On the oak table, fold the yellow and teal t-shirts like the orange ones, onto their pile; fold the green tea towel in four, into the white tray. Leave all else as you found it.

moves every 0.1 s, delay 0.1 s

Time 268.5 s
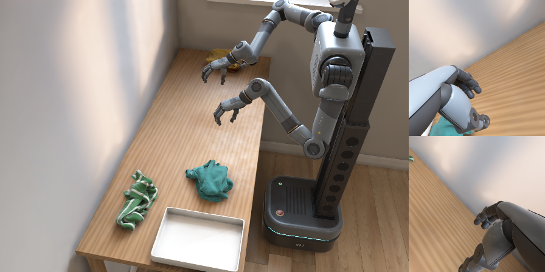C543 R518769653475597496404475487081t517494624i527589625m506593624r483591621e609703726 L531768570485599499598515514045t517484624i526423625m506423624r485422621e625768527

R503490502500502496500i499495500m500493500r501493500 L489508463499485500500t500501500i500499500
R503490502500503496500i499495500m500495500 L489508464500485499500
R503491503501502496500i500495500m500495500r500495500e499487499 L490507468500487499500
R502493501m500495500r500495500 L493504480500492500500
Rt500502501i500499500m500500499
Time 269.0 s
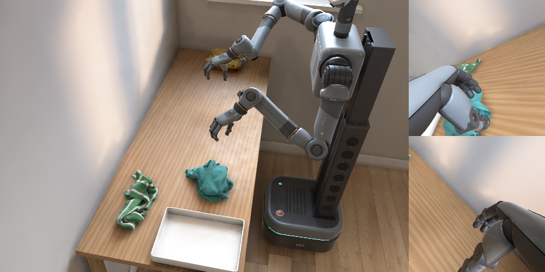C543 R520764654482598498402482491074t517491623i527581625m506583625r484582621e608697726 L525773551488599495591513539046t517484624i526422625m506422625r485422621e626767526

Rt500512503i500495500m500499500r500498500 L500499499
Rt500503500i500499500m500498500
Rt500506499
Rt500506498
Rt500509499
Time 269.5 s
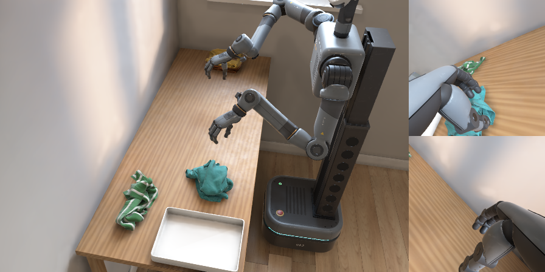C543 R520763654482598498402482491063t517499624i526578625m506579624r485579621e608697726 L524773549487599495590514542046t517484624i526422625m506422625r485422621e626767525

Rt500512500
Rt500507501i500497500m500498500
Rt501519499i499490499m500494499
Rt500502500i500501500m500500501 L501500498500499500500
Rt500504499i500501500m500501500 L503499487500495499500
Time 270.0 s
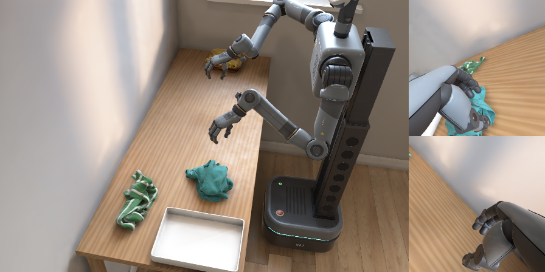C543 R520763654482598498402482491040t517517624i526572624m506575624r485579621e608697726 L524773549487599494590514542046t517484624i526422625m506422625r485422621e626767525

R500500500t499497500i501506500m500503500 L506498476500491499500
Ri500503500 L507497471501489499500
Rm500501500 L507497470501488499500e504498496
Rt500499500 L507497469501488498500
L507497469500488498500
